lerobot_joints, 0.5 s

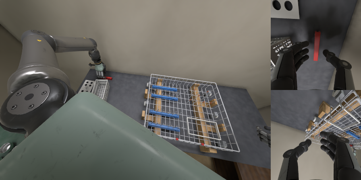R joints 110 97 -112 107 -54 19 -43, 493 -450 267, 46 45 -77, -81 56 -16, 25, tips 0 -22 145, 23 20 147, 0 21 146, -23 20 147. L joints 89 72 -122 72 -58 10 -67, 447 615 67, 1 -1 -100, 94 35 1, 40, tips 0 30 145, 23 -28 147, 0 -28 147, -23 -27 147. Torso joints 849. Base. Camera 111 37 732, 45 28 -85, 54 -84 0
{"right_j1.pos": 109.7, "right_j2.pos": 97.5, "right_j3.pos": -111.7, "right_j4.pos": 107.0, "right_j5.pos": -54.4, "right_j6.pos": 18.6, "right_j7.pos": -43.5, "right_grip.pos": 20, "right_thumb_x.pos": 0.0, "right_thumb_y.pos": -22.0, "right_thumb_z.pos": 144.9, "right_index_x.pos": 23.0, "right_index_y.pos": 20.3, "right_index_z.pos": 146.6, "right_middle_x.pos": 0.0, "right_middle_y.pos": 20.6, "right_middle_z.pos": 146.3, "right_ring_x.pos": -23.0, "right_ring_y.pos": 20.4, "right_ring_z.pos": 146.5, "left_j1.pos": 89.4, "left_j2.pos": 72.3, "left_j3.pos": -122.0, "left_j4.pos": 71.9, "left_j5.pos": -58.1, "left_j6.pos": 9.9, "left_j7.pos": -66.9, "left_grip.pos": 32, "left_thumb_x.pos": 0.0, "left_thumb_y.pos": 29.6, "left_thumb_z.pos": 145.0, "left_index_x.pos": 23.0, "left_index_y.pos": -27.9, "left_index_z.pos": 147.1, "left_middle_x.pos": 0.0, "left_middle_y.pos": -28.3, "left_middle_z.pos": 146.9, "left_ring_x.pos": -23.0, "left_ring_y.pos": -27.5, "left_ring_z.pos": 147.0, "t1.pos": 849.3, "forward.pos": 0.0, "left.pos": 0.0, "turn_left.pos": 0.0}

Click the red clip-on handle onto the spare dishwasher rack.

{"right_j1.pos": 109.7, "right_j2.pos": 97.4, "right_j3.pos": -111.7, "right_j4.pos": 107.0, "right_j5.pos": -54.3, "right_j6.pos": 18.6, "right_j7.pos": -43.5, "right_grip.pos": 20, "right_thumb_x.pos": 0.0, "right_thumb_y.pos": -22.0, "right_thumb_z.pos": 144.9, "right_index_x.pos": 23.0, "right_index_y.pos": 21.1, "right_index_z.pos": 146.4, "right_middle_x.pos": 0.0, "right_middle_y.pos": 20.4, "right_middle_z.pos": 146.3, "right_ring_x.pos": -23.0, "right_ring_y.pos": 20.6, "right_ring_z.pos": 146.6, "left_j1.pos": 89.5, "left_j2.pos": 72.6, "left_j3.pos": -121.9, "left_j4.pos": 72.7, "left_j5.pos": -58.1, "left_j6.pos": 9.5, "left_j7.pos": -66.7, "left_grip.pos": 32, "left_thumb_x.pos": 0.0, "left_thumb_y.pos": 29.7, "left_thumb_z.pos": 144.9, "left_index_x.pos": 23.0, "left_index_y.pos": -28.2, "left_index_z.pos": 147.2, "left_middle_x.pos": 0.0, "left_middle_y.pos": -28.4, "left_middle_z.pos": 146.9, "left_ring_x.pos": -23.0, "left_ring_y.pos": -27.6, "left_ring_z.pos": 146.9, "t1.pos": 849.3, "forward.pos": -0.1, "left.pos": -0.1, "turn_left.pos": 0.0}
